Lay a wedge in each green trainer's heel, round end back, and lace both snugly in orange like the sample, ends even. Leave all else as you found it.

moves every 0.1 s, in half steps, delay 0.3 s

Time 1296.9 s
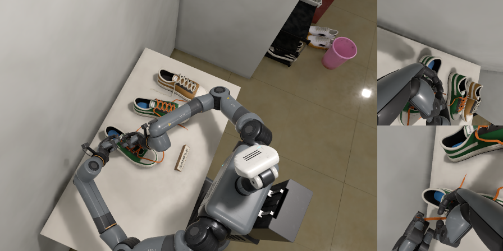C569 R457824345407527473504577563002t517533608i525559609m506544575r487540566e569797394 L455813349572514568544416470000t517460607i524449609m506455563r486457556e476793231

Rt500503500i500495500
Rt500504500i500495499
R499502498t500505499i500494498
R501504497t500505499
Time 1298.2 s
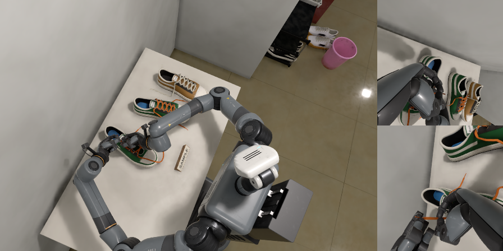C569 R458824345407527473504577563000t518538608i524551610m506544570r487540562e569797394 L455813349572514568544416470000t517460607i524449609m506455564r486458557e477793231

Rm500500497r500501497 Lt500505500m500500506
Rm500500497
Rm500500497
Rm500501498r500501499 L499500498r500501501
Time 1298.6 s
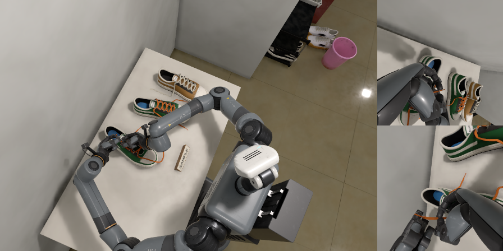C569 R458825345407527473504577563000t518538608i524551610m506544567r487540559e569797394 L455813349572514568544416470002t517467608i525440609m506457573r487459566e476793231

L490500485497500499500
R502500499499502498500r500502499 L481502469490500497500
R511502496497516482500 L486510454476502494500
R522502489496532467500 L499518442463504488500
R525504488495538459500e430478474 L510524436453504484500
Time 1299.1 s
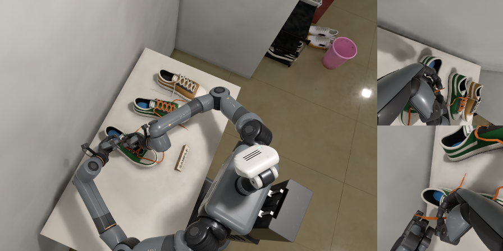C569 R458825345407527473505578563000t518538608i524551610m506545564r487542557e569797394 L454813346572514568544415471003t517468607i525439609m506457575r487460567e476792230

R525504488492540458500e422450481 L516530436446504482500
R524504491494542457500e422438481 L521536445442504484500
R525506492494540457500e428440474 L526540456442504482500
R525508492494540457500e435442471 L533544470442506482500
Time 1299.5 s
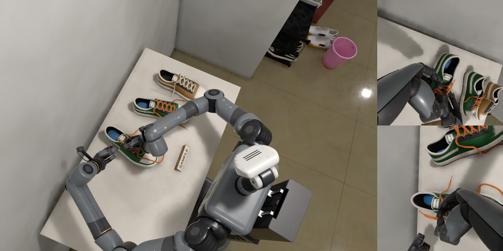C569 R463826343414551495541574553000t518538608i524551610m506545564r486543556e556793390 L455819332576528559533406502003t517468607i525439609m506457575r487460567e473784228

R523510493494540457500e443446469 L540546480442506482500
R521514494494540457500e451452468 L542548488442506482500
R521518494492540458500e457458465 L539544489447506484500
R521518494492540458500e462466463 L524528495467504491500
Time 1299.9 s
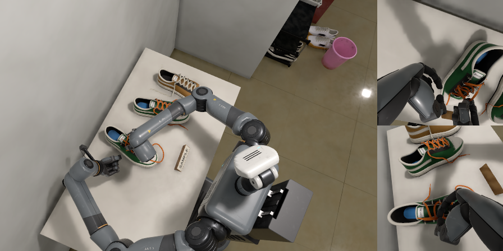C569 R468829342432572513571561535000t518538608i524551610m506545564r486543556e542780384 L460827324581538544523410536003t517468607i525439609m506457575r487460567e470781236

R520518497493538460500e467470464
R511510496497524475500 L502500499
L501498497500500500500
hold
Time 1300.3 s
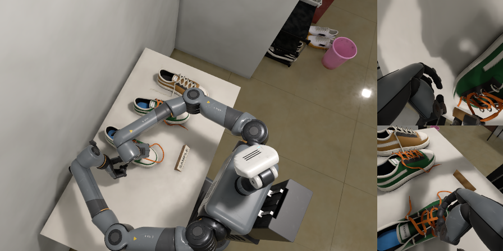C569 R474833341464590524593536507000t518538608i524551610m506545564r486543556e533773376 L467835322586542529516423562003t517468607i525439609m506457575r487460567e470781246

hold
L501500502
hold
R499498498
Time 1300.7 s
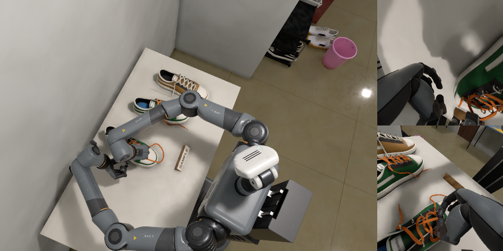C569 R475834341472593525596529501000t518538608i524551610m506545564r486543556e532772375 L467835322586542529516423562003t517468607i525439609m506457575r487460567e470781245

R500492496e498488501
R502490495e496484500
R501494497
hold
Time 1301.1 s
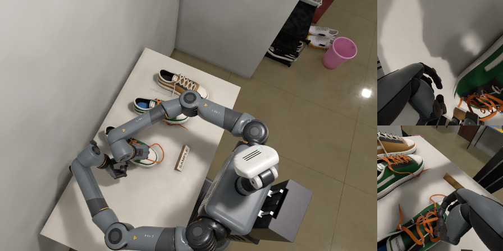C569 R475834341472593525596529501000t518538608i524551610m506545564r486543556e532771375 L467835322586542529516423562003t517468607i525439609m506457575r487460567e470781246

hold
hold
R501494497
R500488494e497488499
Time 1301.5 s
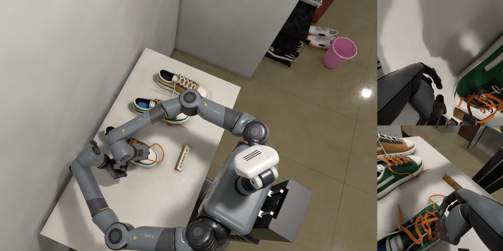C569 R475833340472592525596529501000t518538608i524551610m506545564r486543556e532770375 L467835322586542529516423562003t517468607i525439609m506457575r487460567e470781246

Re497486499
hold
R502500499
hold
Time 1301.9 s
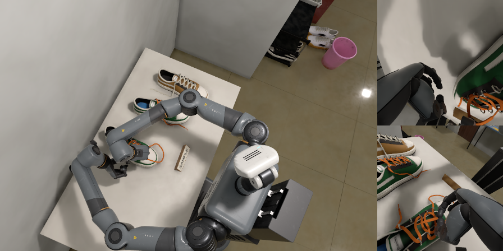C569 R475831339471592525596529501000t518538608i524551610m506545564r486543556e531768375 L467835322586542529516423562003t517468607i525439609m506457575r487460567e470781246

hold
R501494497
R500490494e497488499
R500492496e498484501
Re497492499
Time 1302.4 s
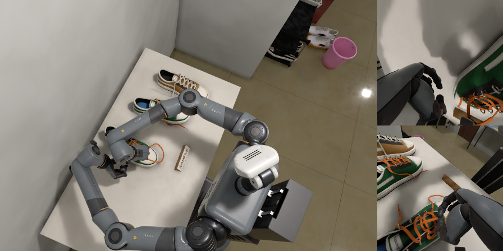C569 R476831339472593525596529501000t518538608i524551610m506545564r486543556e531768375 L467835322586542529516423562003t517468607i525439609m506457575r487460567e470781246

hold
hold
hold
hold
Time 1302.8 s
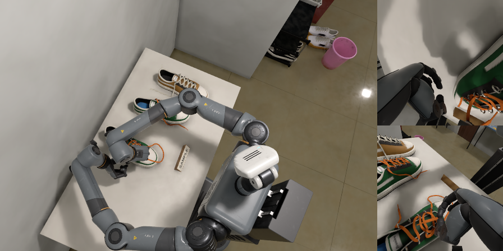C569 R476830338472592525596529501000t518538608i524551610m506545564r486543556e531766374 L467835322586542529516423562003t517468607i525439609m506457575r487460567e470781246

hold
R505510507510492509500e500480506
R511522517522484517500e502476510
R514528520526482522500e505478513
R514526518525484520500e503486507
R509514512516490513500e501494504
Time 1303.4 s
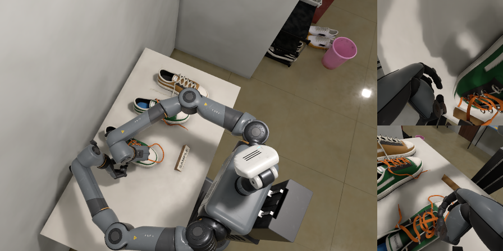C569 R476832340464588531593535509000t518538608i524551610m506545564r486543556e531763376 L467835322586542529516423562003t517468607i525439609m506457575r487460567e470781246

hold
R501500502
hold
R500500500500502500500
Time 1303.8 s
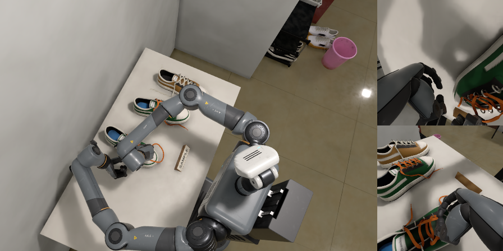C569 R478835343453580538588542521000t518538608i524551610m506545564r486543556e532761377 L467835322586542529516423562003t517468607i525439609m506457575r487460567e470781246

R496502495500514500500
R495502491500530500500
R492502490500536500500
R493504492500534500500
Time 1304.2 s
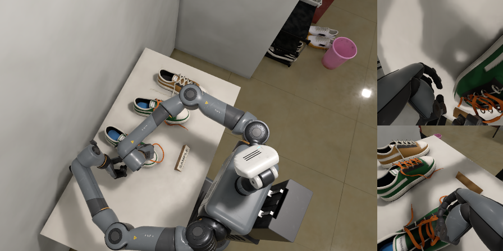C569 R478835343454580538589542519000t518538608i524551610m506545564r486543556e531762376 L467835322586542529516423562003t517468607i525439609m506457575r487460567e470781246

R497502497500522500500
hold
hold
hold
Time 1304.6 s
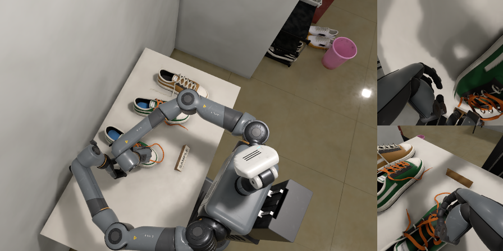C569 R476836342465580549591542496000t518538608i524551610m506545564r486543556e529765372 L467835322586542529516423562003t517468607i525439609m506457575r487460567e470781246

hold
hold
R495502504 L499500498
R492502507 L499500496
R490504508 L499500496
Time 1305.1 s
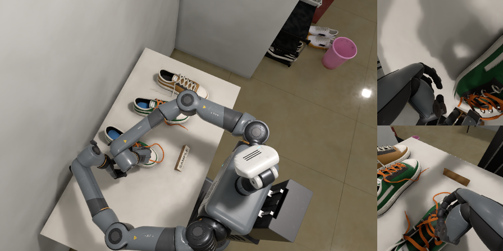C569 R476836342465580549591542496000t518538608i524551610m506545564r486543556e529765372 L467835322586542529516423562003t517468607i525439609m506457575r487460567e470781246

R490504508499500498500 L499500496
R491504505492506495500 L499500496
R491502504483514494500 L497500497
R488504502475520490500 L497500497
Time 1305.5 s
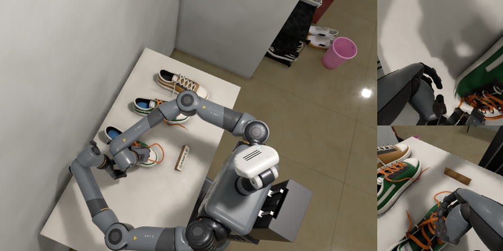C569 R475837343465580549591542496000t518538608i524551610m506545564r486543556e529765371 L467835321586542529516423562003t517468607i525439609m506457575r487460567e470781245

R488504502472522487500 L499500496
R488504502470524488500
R489502504469524493500
R490500508468524495500
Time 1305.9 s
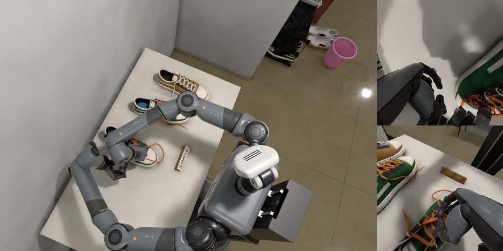C569 R473838344476588540592534479000t518538608i524551610m506545564r486543556e530769371 L466835321586542529516423562003t517468607i525439609m506457575r487460567e470781244

R489496511470526499500
R490496513473526502500
R492494514479524506500
R495494515489520515500
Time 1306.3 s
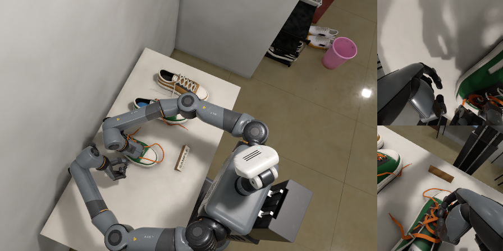C569 R471839344487597521587521456000t518538608i524551610m506545564r486543556e532773373 L466835320586542529516423562003t517468607i525439609m506457575r487460567e470781244

R496496512497516520500
R499496509501508514500
hold
hold
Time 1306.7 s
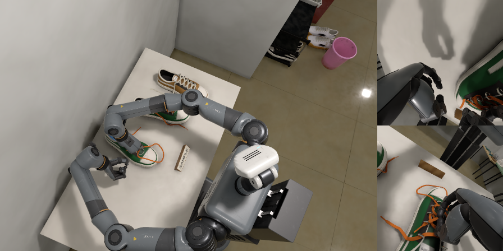C569 R469838347482598511577521440000t518538608i524551610m506545564r486543556e537775381 L466835320586542529516423562003t517468607i525439609m506457575r487460567e470781244

R499502498500500500500
hold
hold
Lt501497500i500502500
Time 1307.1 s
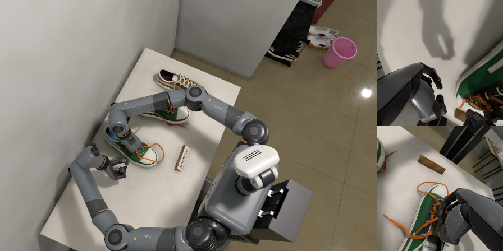C569 R469837348478597512574525438000t518538608i524551610m506545564r486543556e538774382 L466835320586542529516423562003t517468607i525439609m506457575r487460567e470781244

Rt500503498i500498497m500499502r500499503 Lt500495500i499504500
Rt500498499i501504499m500500506r500499505
Rt500495499i501508499m500499510r500497507 Lt500497500i500505500
Rt500494500i501509500r500499506 Lt500497500i499505500
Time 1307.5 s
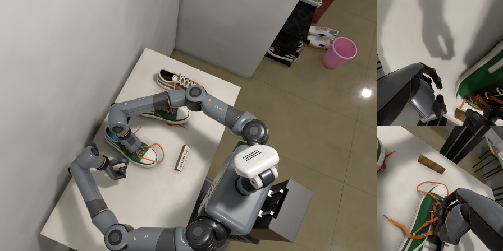C569 R469837348478597512574525438000t518538608i524551610m506545564r486543556e538775382 L466835320586542529516423562001t517467607i525440609m506457575r487460567e470781244

Rm500500505r500499505
Ri500502500m500500502r500499504 Lt500497500i500504500
Lt500496500i500503500
R501496502m500500501r500500501 L499498503501504504500t500501500i500501500
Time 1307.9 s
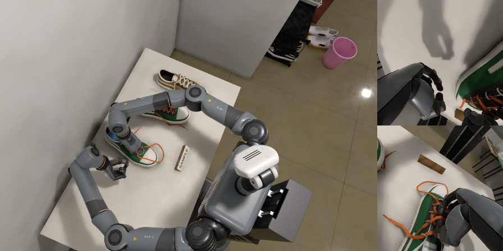C569 R469837348478597512574525438002t517533607i525560609m506544573r487541564e538775382 L466835320586542529516423562000t517462607i525446609m506457575r487460567e470781244

R500478504498500501500 L499492515511520522500t501498498i500503498m500500499r500500498
R498462511493498505500 L501486530520538540500t501498498i500503498m500500497r500500497
R499464524481492512500 L503482535523546549500t501495498i500505498r500500497
R501474536469486519500 L504480537524548551500t500498499i500502499m500500497r500500497e493474498
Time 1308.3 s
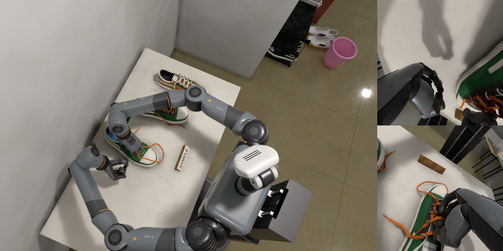C569 R469837348478597512574525438004t517532607i525560609m506544575r487540567e538774383 L466835321585544527521423560000t517461608i524448609m506457575r487460567e469779245

R500480545462482523500 L504482537525548553500m500500497r500500497
R498482546461482526500 L506484536524546551500t501498499m500500497r500499498
R498484544461482526500 L504484533526546550500
R499486541462482523500 L503484531526546550500r500499499
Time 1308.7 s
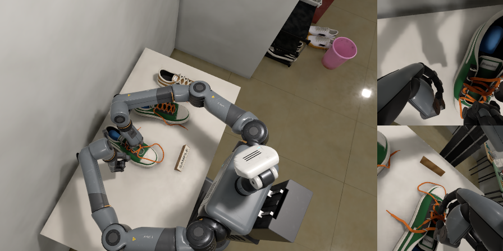C569 R468829354465593490577522440004t517532607i525560609m506544575r487540566e546775390 L466832329568573508569433527000t517460607i524449608m506457571r487460563e468773244

R499492526476490516500 L507490534524548551500
L509500535524548551500
L509508535526546550500
L509516533525546548500i500501499
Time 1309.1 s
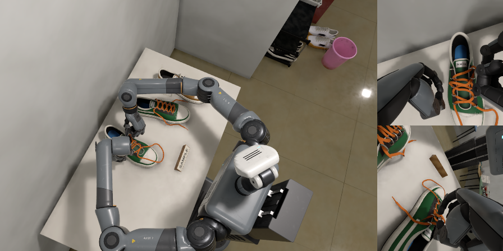C569 R467826362453580463580521444004t517532607i525560609m506544575r487540566e553779395 L466829336537593505592463488000t517460607i524449608m506457569r487459561e467768242

L511520534523546549500t500498499
L510522532521540543500
L504530522515524527500
L498536511506508510500
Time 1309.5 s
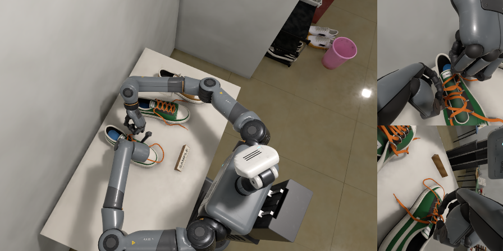C569 R467826362453580463580521444004t517532607i525560609m506544575r487540566e553779395 L467832343509599513589498455000t517460607i524449608m506457569r487459561e467768239

L492526507t501496499i500504498m500499499
L485512506500500500500m500500498r500499498
L481502507m500500497r500499497
L481496507m500500497
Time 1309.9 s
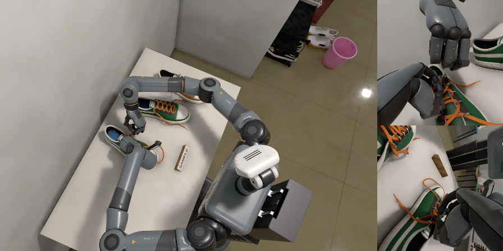C569 R467826362453580463580521444004t517532607i525560609m506544575r487540566e553779395 L467838348494598521580517443000t517460607i524449608m506456569r487459561e467772240

L487496505m500500497r500499498
Lt501496498m500499498r500499498
Lm500499498
hold
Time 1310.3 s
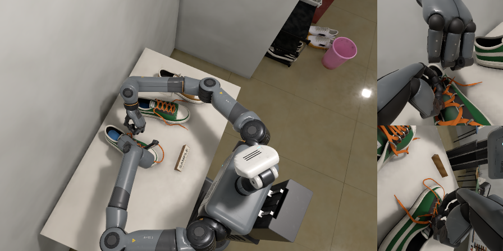C569 R467826362453580463580521444004t517532607i525560609m506544575r487540566e553779395 L463838349494598521580517443000t517460607i524450608m506456566r487458558e467771241

hold
hold
hold
R501520502506492498500
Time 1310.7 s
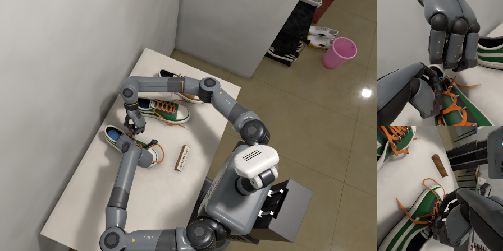C569 R467826362453580463580521444004t517532607i525560609m506544575r487540566e553779395 L463838349494598521580517443000t517459607i524450608m506455564r486457556e467771241

R501540504511488496500
R501546502512488493500
R498542501511490496500
R494534496507494497500
